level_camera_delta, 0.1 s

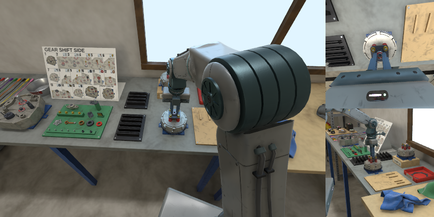R 55 498 463, 0 100 0, 100 0 -6, 14. Base. Head 21 46. Camera 618, 0 72 69, 100 0 0

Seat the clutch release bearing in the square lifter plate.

R500514500499500500500 B500500500 E499500
